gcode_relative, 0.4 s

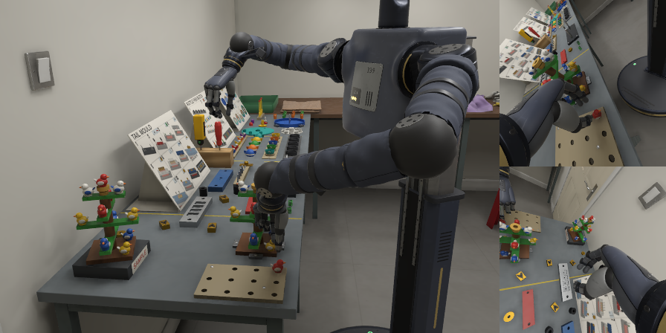R 419 -299 1132, 0 0 -100, 88 47 0, 25, tips 15 27 125, 24 67 125, 6 67 125, -10 40 66, -22 39 59. L 399 103 890, 0 0 -100, 31 95 0, 26, tips 15 -26 124, 24 -67 125, 7 -68 125, -10 -41 66, -22 -39 60. Base. Camera 717 947 1374, -27 -91 -31, -95 30 -3

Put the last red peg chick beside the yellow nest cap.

T2 G91 G1 X-0.2 Y0.7 Z-15.6 A-0.1 B0.2 C0.4 S26.3
